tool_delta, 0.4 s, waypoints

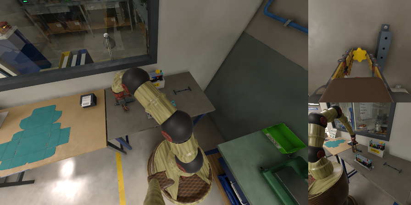R -274 865 498, 0 100 0, -38 0 93, 44. Base. Camera 891, 0 84 54, 100 0 0

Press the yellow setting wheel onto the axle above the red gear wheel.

R382449418500500503491 B500500500
